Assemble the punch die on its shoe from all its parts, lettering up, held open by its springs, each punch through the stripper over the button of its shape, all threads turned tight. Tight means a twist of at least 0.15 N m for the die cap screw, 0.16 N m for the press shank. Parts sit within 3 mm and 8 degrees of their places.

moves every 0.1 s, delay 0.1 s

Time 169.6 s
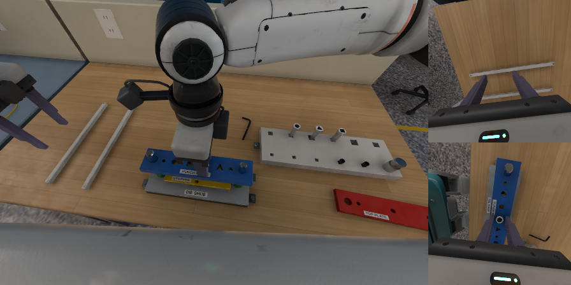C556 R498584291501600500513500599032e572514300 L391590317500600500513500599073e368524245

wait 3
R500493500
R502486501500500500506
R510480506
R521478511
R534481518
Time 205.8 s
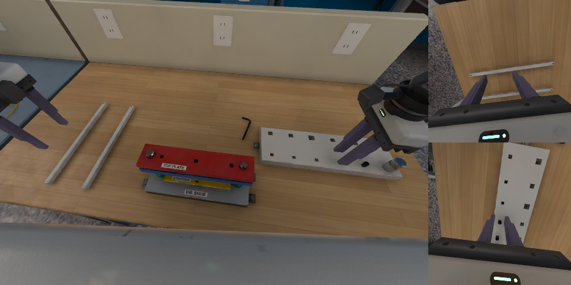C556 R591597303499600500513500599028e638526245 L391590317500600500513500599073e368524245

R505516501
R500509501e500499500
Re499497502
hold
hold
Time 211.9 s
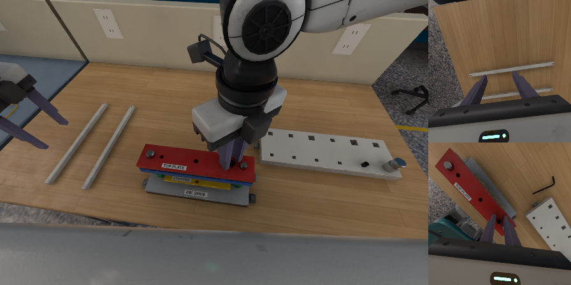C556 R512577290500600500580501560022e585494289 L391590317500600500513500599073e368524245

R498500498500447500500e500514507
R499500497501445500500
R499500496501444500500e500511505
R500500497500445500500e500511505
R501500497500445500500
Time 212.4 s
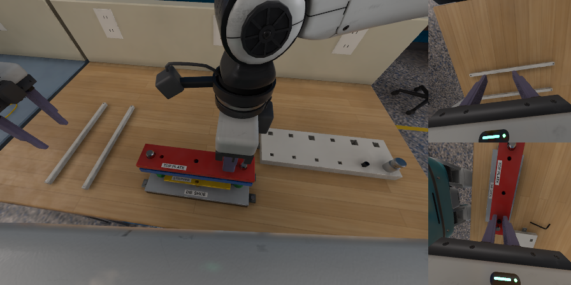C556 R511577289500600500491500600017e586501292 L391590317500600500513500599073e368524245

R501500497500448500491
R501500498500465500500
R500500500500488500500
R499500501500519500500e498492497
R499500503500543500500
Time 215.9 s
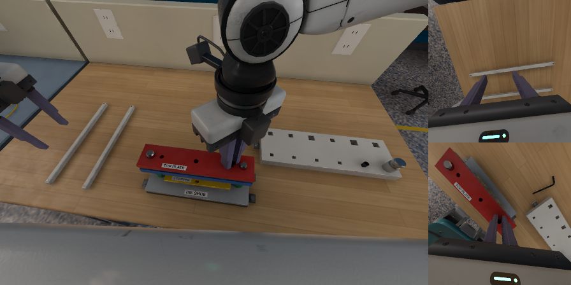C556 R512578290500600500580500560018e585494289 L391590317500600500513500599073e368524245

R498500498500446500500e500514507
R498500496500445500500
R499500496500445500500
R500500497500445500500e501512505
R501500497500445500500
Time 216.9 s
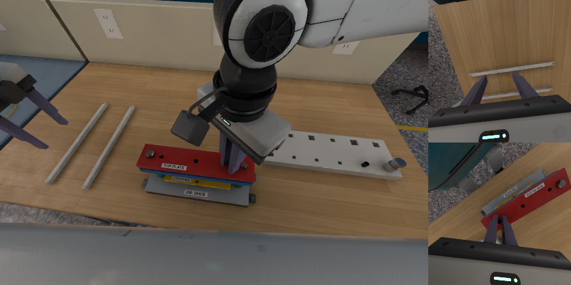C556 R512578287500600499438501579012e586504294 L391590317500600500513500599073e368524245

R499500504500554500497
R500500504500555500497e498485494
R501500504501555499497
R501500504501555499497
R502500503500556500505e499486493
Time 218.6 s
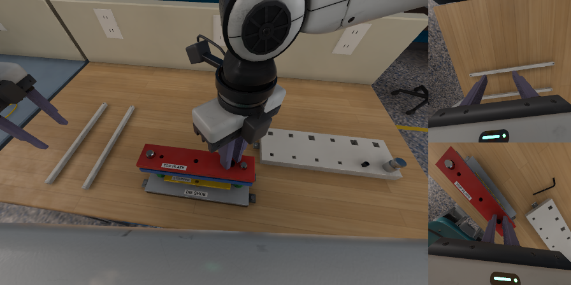C556 R512578290500600500569500573018e585495290 L391590317500600500513500599073e368524245

R499500497500445500500e500513506
R499500497501445500500
R500500497500445500500
R501500497500445500500e501513505
R501500497500448500491
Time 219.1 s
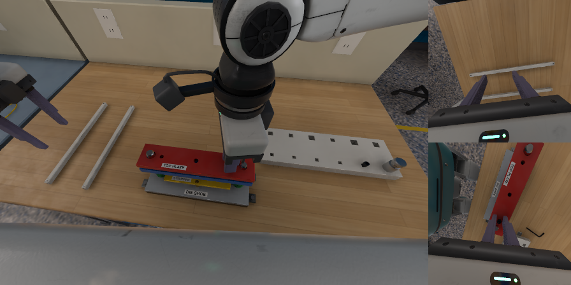C556 R511577288500600500471500596018e586503293 L391590317500600500513500599073e368524245

R501500498500465500500
R500500500500488500500
R499500501500518500500e499493498
R499500502500543500500
R499500503500554500500
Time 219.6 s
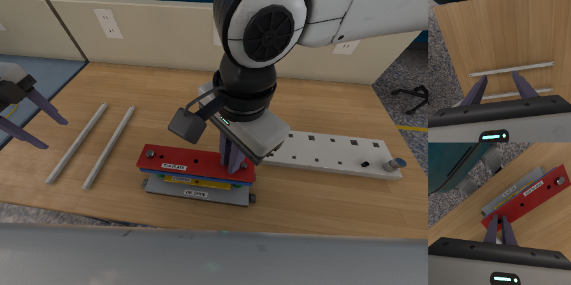C556 R511578288500600499445501583012e586504294 L391590317500600500513500599073e368524245

R500500504500555500500e498486494
R500500504500555500497e498484493
R501500504501555500505e499485493
R502500503501555500500e499485493
R502500503500552500510
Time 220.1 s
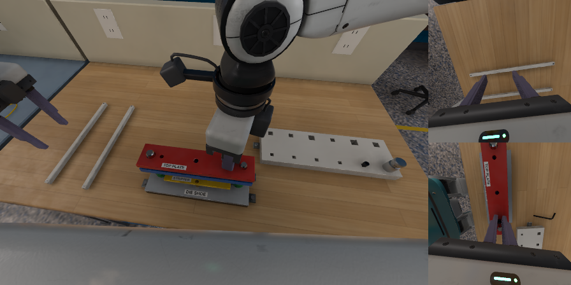C556 R511578289499600500553500585012e586495290 L391590317500600500513500599073e368524245

R502500502500535499506
R501500501500512500500
R500500500500482500500
R498500499500457500500e499509505
R498500498500446500500
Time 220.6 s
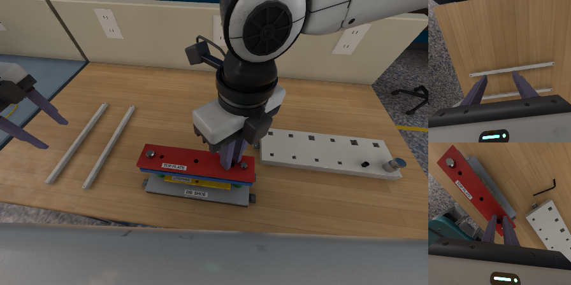C556 R512578290500600500569501572018e586496290 L391590317500600500513500599073e368524245

R498500496500444500500
R499501496500445500500e500513506
R500500497501445500500e500510504
R501500497501445500500
R501500497500448500491
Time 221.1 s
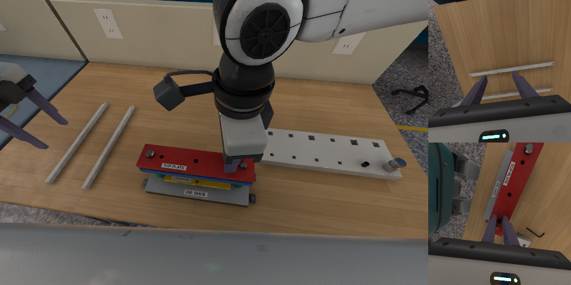C556 R511578288500600500471500596018e586503293 L391590317500600500513500599073e368524245

R501500498500465500500
R501500500500488500500
R499500501500518500500e499493498
R499500502500543500500
R499500503500554500500e498486495
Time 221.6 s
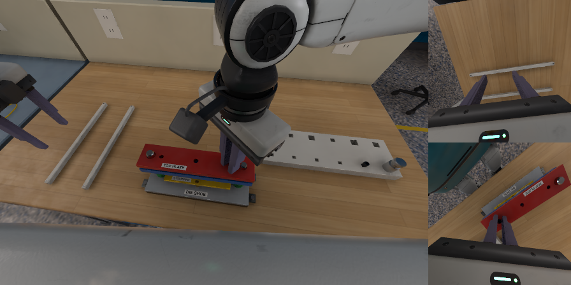C556 R511578288500600500452500588012e586503293 L391590317500600500513500599073e368524245

R500500504500556500496
R500500504500555500500e498486494
R501500504500555500500e498485494
R502500503500555500500e499485493
R502500503500552500510
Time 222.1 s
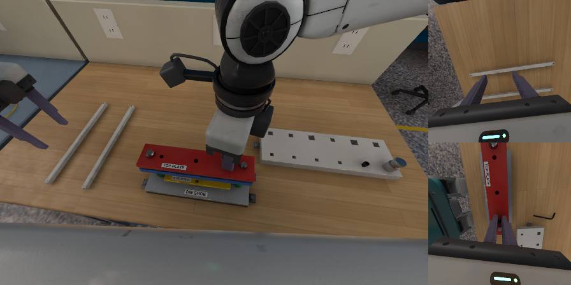C556 R512578290500600500553500585012e586495290 L391590317500600500513500599073e368524245

R502500502500535500506
R501500501500512500500
R500500500500482500500
R498500498500457500500e499510505
R498501497500446500500
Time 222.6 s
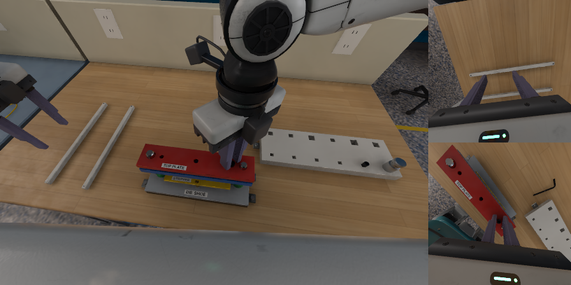C556 R512578290499600500569501572018e586496290 L391590317500600500513500599073e368524245

R498500497500444500500
R499500497501444500500e499512506
R500500497501445500500
R501500497500445500500
R501500497500448500491e501510503
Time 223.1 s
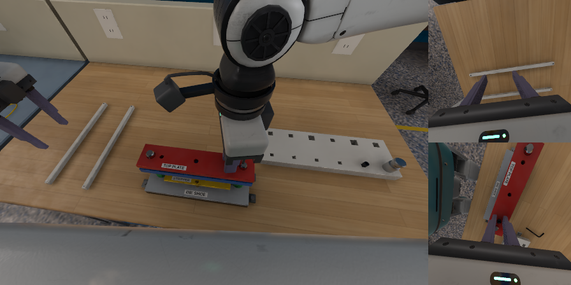C556 R511578288500600500471500596018e586504294 L391590317500600500513500599073e368524245

R501500498500465500500
R500500499500488500500
R499500501500519500500
R499500503500543500500
R499500503500553500500e498488496
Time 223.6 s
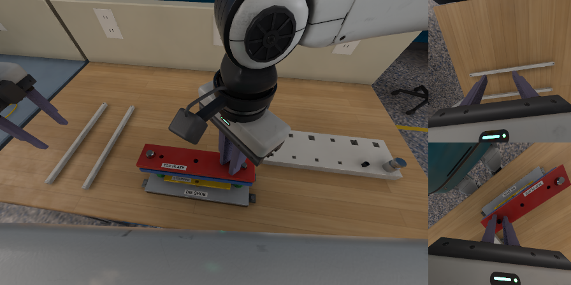C556 R511578288500600500453500588018e586503293 L391590317500600500513500599073e368524245

R500500504500555500500
R500500504500556500500e498485494
R501500504500556500496e498484493
R502500503500555500500e499485493
R502500503500551500510
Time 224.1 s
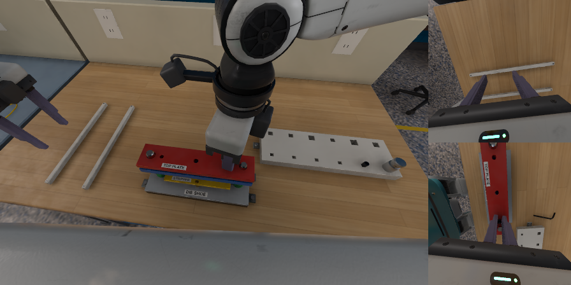C556 R512578290500600500554501584012e586496290 L391590317500600500513500599073e368524245

R502500502500534500506
hold
R500500500500482499500
R499500499500456499500e499509505
R498501497500446500500
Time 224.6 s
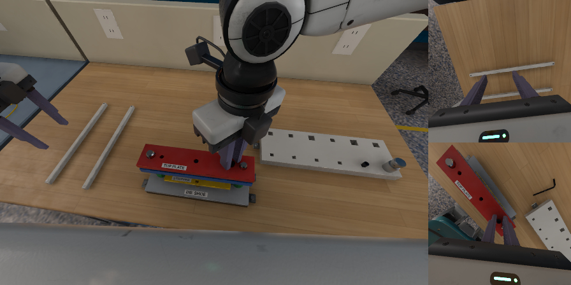C556 R512578290500600500569500573018e585496290 L391590317500600500513500599073e368524245

R498500497500445501500
R499500497500445500500e501513506
R500500496500445500500
R500500496500445500500e501511504
R501500497500448500491e501509503
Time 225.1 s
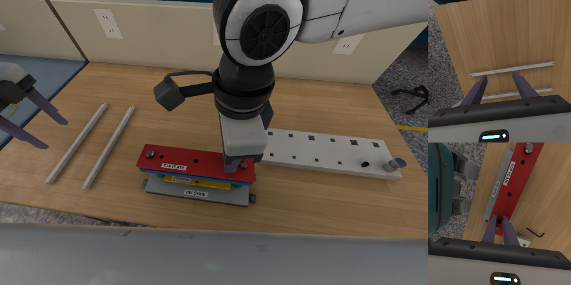C556 R511578288500600499471500596018e586503293 L391590317500600500513500599073e368524245

R501500499500465500500
R501500500500484500500
R500501500501495500500
hold
R500501500500500500497
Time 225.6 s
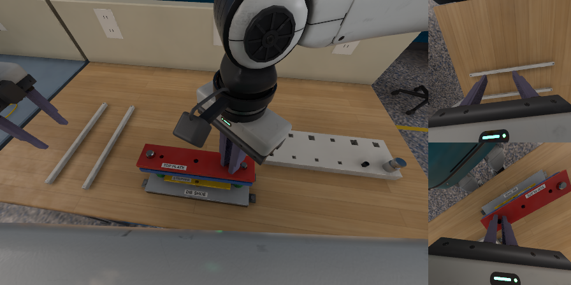C556 R512578287500600500433500574012e586505294 L391590317500600500513500599073e368524245

R500501500499500500497
R500501500500500500497
R500501500500501500505
hold
hold
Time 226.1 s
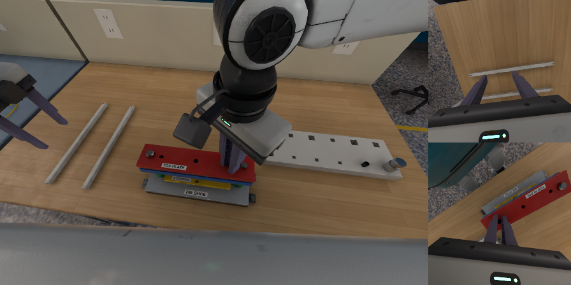C556 R512578287500600500433500574012e586505294 L391590317500600500513500599073e368524245

R500501500500500500500
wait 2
R499501502500523500500
R499501503500547500500
R499501504500555500500e499486495
R500501504500555500500e499485494
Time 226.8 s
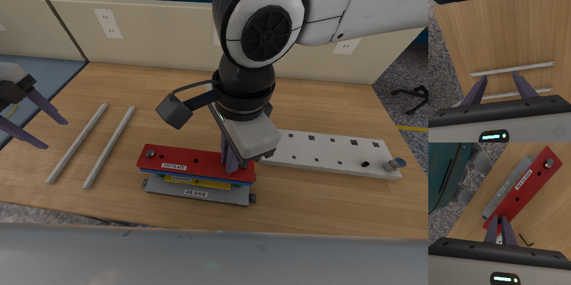C556 R511578288500600500472500596012e586504294 L391590317500600500513500599073e368524245

R501501504500556500500e499486494
R501501504500556500500e499486494
R502501503500555500500e499487494
R503501503501551500510
R502501502500535500506
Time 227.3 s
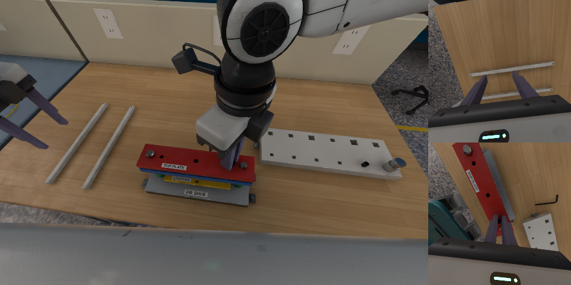C556 R512578290499600500576501565012e586495290 L391590317500600500513500599073e368524245

R501500501500512499500
R500500500500482499500
R498500498500457500500e500509505
R498500497500446500500
R498500497500444500500
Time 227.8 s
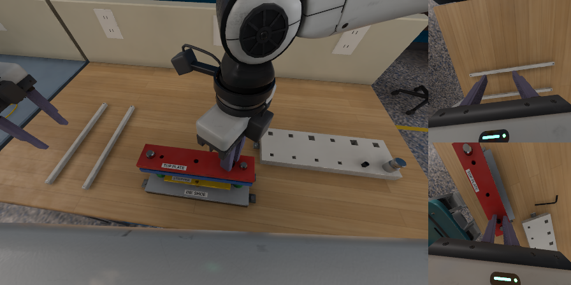C556 R511578289500600500543500590018e585498291 L391590317500600500513500599073e368524245

R499500497500445500500e501513505
R500500497500445500500
R501500497500445500500e502511504
R501500497500448500491
R501500498500465500500
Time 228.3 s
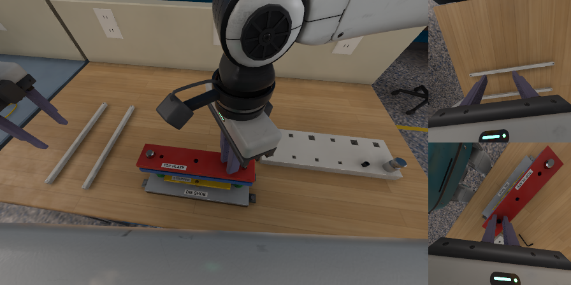C556 R511578288500600500444500583018e586505294 L391590317500600500513500599073e368524245

R500501499500488500500
R499500501500518500500
R499500502500543500500e499488496
R499500503500554500500
R500500504500555500497
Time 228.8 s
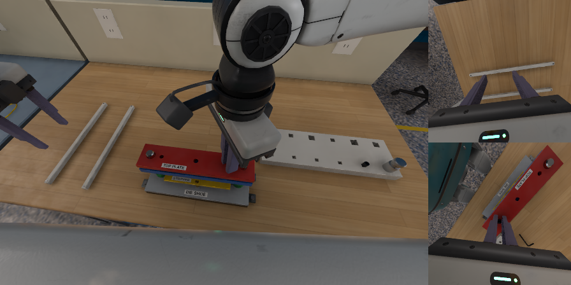C556 R511578288500600500482501598012e586502293 L391590317500600500513500599073e368524245

R500500504500555500497e499486494
R501500504501556500505e499484493
R502500503501556500500e499485493
R502500503500552500510
R502500502500534500506
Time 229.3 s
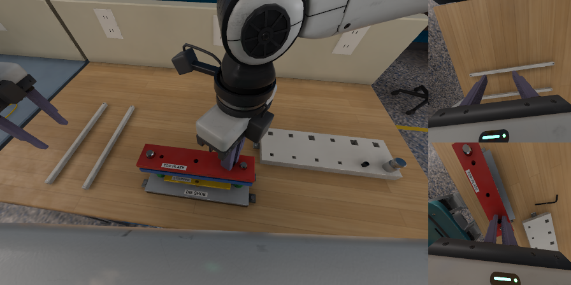C556 R512578290500600500570500572012e586496290 L391590317500600500513500599073e368524245

hold
R500500500500482500500e499504502
R498500499500456500500
R498500497500446500500e499512506
R498500497500445500500
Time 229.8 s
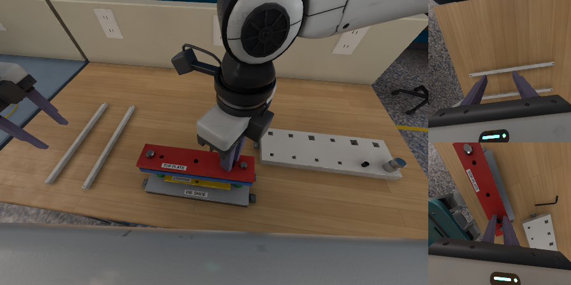C556 R511578289500600499543501590018e586498291 L391590317500600500513500599073e368524245

R499500497501444500500
R500501497500445500500e500512505
R501500497500445500500
R501500497500448500491
R501500498500465500500
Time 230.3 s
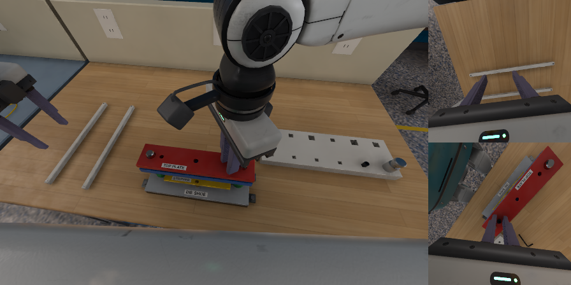C556 R512578288500600500444500583018e586505294 L391590317500600500513500599073e368524245

R500500499500488500500
R499500501500518500500e499493498
R499500502500543500500
R499500503500554500500
R500500504500556500496e498485494
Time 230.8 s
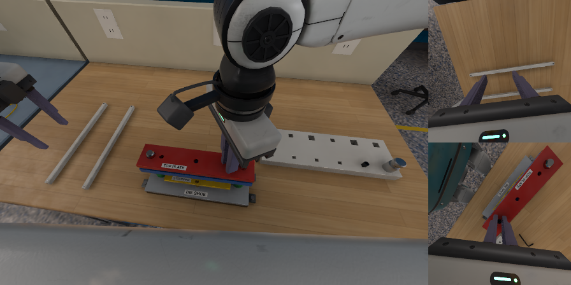C556 R511578288500600500482500598012e586503293 L391590317500600500513500599073e368524245

R500500504500555500500
R501500504500555499500
R502500503500555499500e499485493
R502500503501552500510
R502500502501535500506
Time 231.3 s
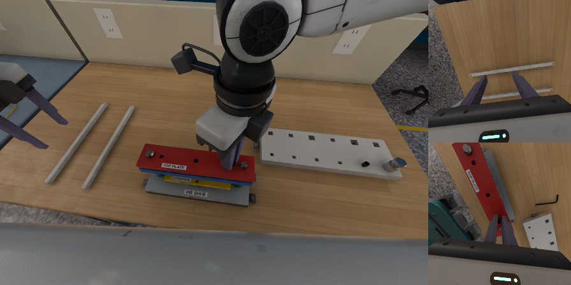C556 R512578290500600500576500565012e586494290 L391590317500600500513500599073e368524245

R501500501500512500500
R500500500500482500500
R498500498500457500500e499510506
R498500497500446500500
R498500497500444500500
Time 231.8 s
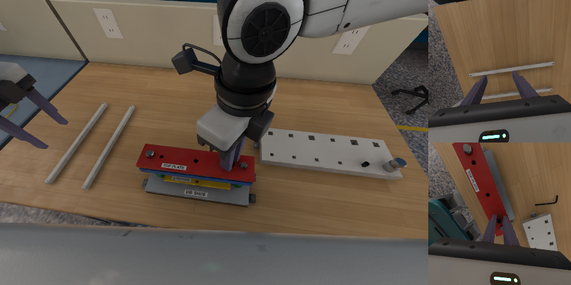C556 R511578289500600499543501590018e586498291 L391590317500600500513500599073e368524245

R499500497500445500500e500512505
R500500497501445500500
R501500497501444500500
R501500497500448500491e501511504
R501500498500466500500
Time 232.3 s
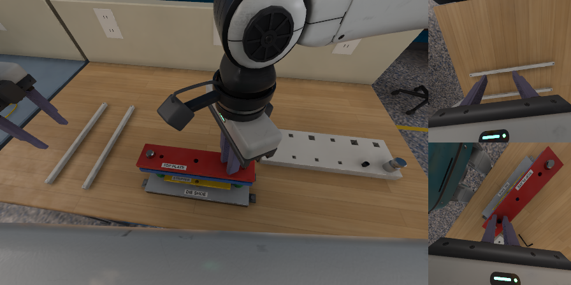C556 R511578288500600500444500583018e586505294 L391590317500600500513500599073e368524245

hold
R499500501500518500500
R499500503500543500500
R499500503500554500500e498486495
R500500504500556500497
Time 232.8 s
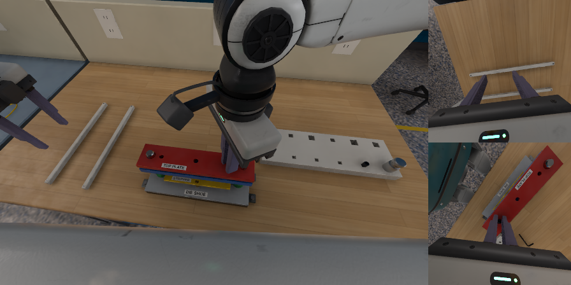C556 R511578288500600500482500598012e586502293 L391590317500600500513500599073e368524245

R500500504500555500500
R501500504500555500497e499485494
R502500503500555500500e499483492
R502500503500552500506
R502500502500535500500
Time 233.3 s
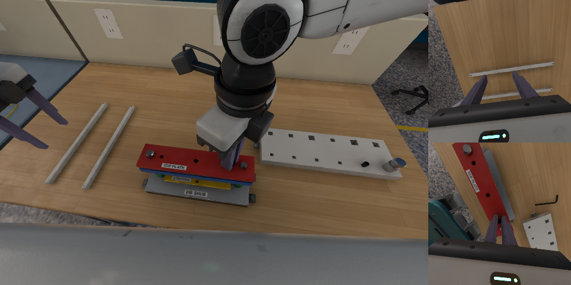C556 R512578290500600500569501572012e586496290 L391590317500600500513500599073e368524245

R501500501500516500500
R501500501
hold
R500500500500500500500
hold
hold
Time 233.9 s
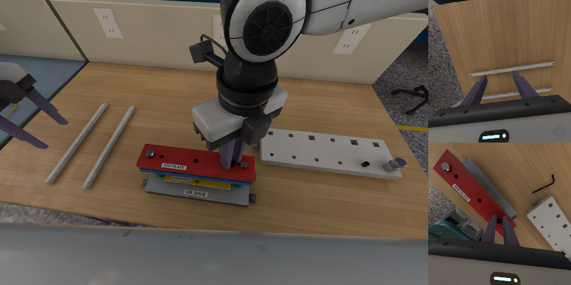C556 R512578290499600500585501553018e586494289 L391590317500600500513500599073e368524245

hold
R499500499500476500500
R498500498500453500500e499510506
R498500497500446500500
R498500497501445500500
R499500497501444500500e500512505
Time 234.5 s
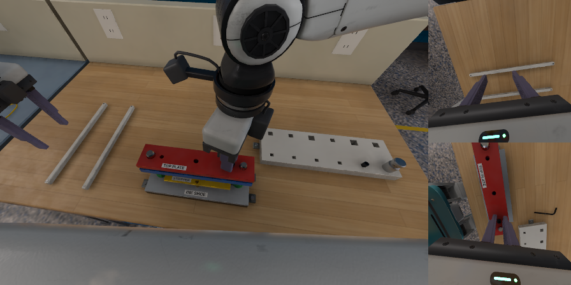C556 R511578289500600500523500597018e586500292 L391590317500600500513500599073e368524245

R500500497500445500500
R501500497500445500500
R501500497500448500491e501509503
R501500498500465500500
R500500499500488499500
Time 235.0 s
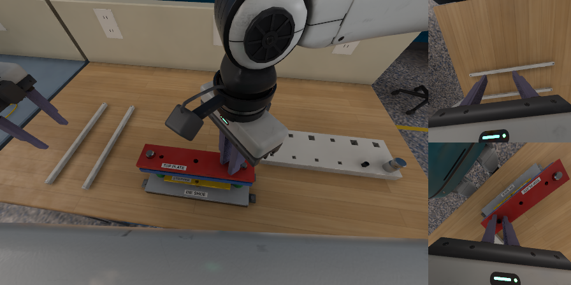C556 R512578288500600500436500577013e586505294 L391590317500600500513500599073e368524245

R500500501500518500500
R499500503500543500500
R499500503500554500500
R500500504500556500500e498487495
R501500504500555500500e499484493
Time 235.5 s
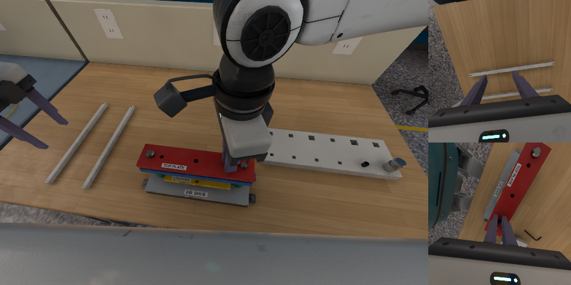C556 R511578289500600499504501600012e586501293 L391590317500600500513500599073e368524245

R501500504500555500500e499485493
R502500503500555499500e499486494
R503500503500552499510
R502500502501535500505
R501500501501512500500
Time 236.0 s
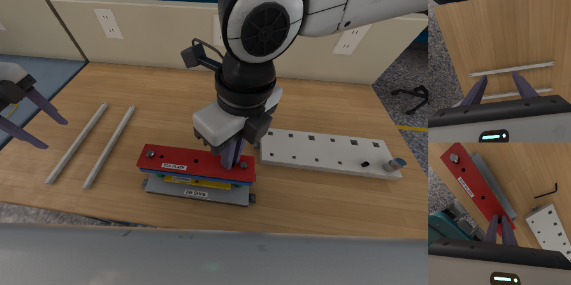C556 R512578290500600499580501560012e586495290 L391590317500600500513500599073e368524245

R500500500500482499500
R498500499500457499500e499508505
R498500497500446500500
R498500496500444500500
R499500497500444500500e500513506
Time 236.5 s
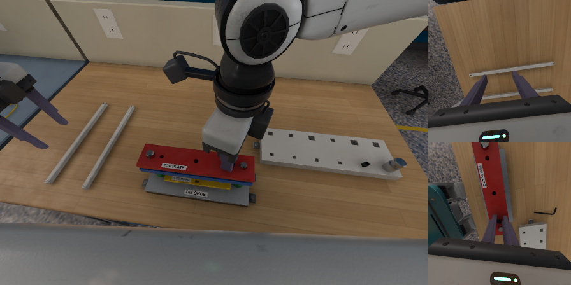C556 R511578289500600500523500597017e586500292 L391590317500600500513500599073e368524245

R500500497500445500500
R501500496500445500500
R501500497500448500491e501510503
R501500499500465500500
R500500499500488500500
